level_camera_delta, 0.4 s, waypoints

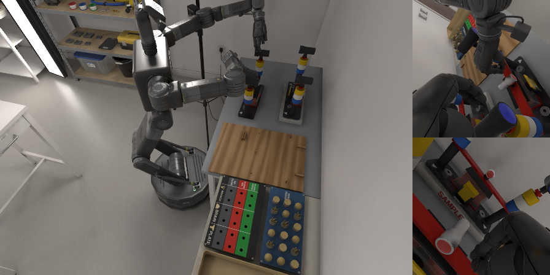R 224 968 1117, 15 97 -20, 98 -17 -11, 0, tips 14 39 124, 21 48 125, 4 50 124, -12 51 122, -28 53 109. L 270 817 1296, 26 96 -6, 23 0 97, 56, tips 15 -11 124, 24 -82 125, 6 -82 125, -10 -40 66, -21 -39 59. Base. Camera 1126, -4 79 61, 100 5 0

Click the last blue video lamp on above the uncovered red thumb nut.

R501502497t501503499i500501500r500500500l500500500 L500500498500500500499t500500500i500500500m500500500r500500500l500499499 B500500500
